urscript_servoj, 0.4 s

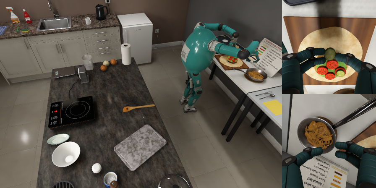R joints 76 96 -58 118 95 -85 -87, 409 -377 1051, 20 -6 -98, -61 77 -17, 26, tips 0 -22 129, 12 21 131, -12 21 131. L joints 86 31 -66 103 -96 97 83, 389 -1 959, 2 1 -100, 100 -8 2, 20, tips 0 22 129, 12 -16 131, -12 -14 130. Torso joints 486. Base. Camera -1049 -1829 2151, 11 71 -69, 99 -16 0
servoj([1.3286, 1.6820, -1.0121, 2.0576, 1.6522, -1.4783, -1.5181]) # right
rq_move(203) # right
set_thumb([0.000, -0.022, 0.129]) # right
set_index([0.012, 0.021, 0.131]) # right
set_middle([-0.012, 0.021, 0.131]) # right
servoj([1.5095, 0.5489, -1.1501, 1.7935, -1.6741, 1.6881, 1.4490]) # left
rq_move(215) # left
set_thumb([0.000, 0.022, 0.129]) # left
set_index([0.012, -0.016, 0.131]) # left
set_middle([-0.012, -0.014, 0.130]) # left
set_torso([0.486])
set_base([0.000, 0.000, 0.0000])

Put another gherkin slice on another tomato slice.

set_index([0.012, 0.020, 0.130]) # right
servoj([1.5917, 0.3093, -1.1803, 1.5310, -1.7004, 1.6629, 1.4398]) # left
rq_move(245) # left
set_thumb([0.000, 0.020, 0.128]) # left
set_index([0.012, -0.013, 0.130]) # left
set_middle([-0.012, -0.013, 0.129]) # left
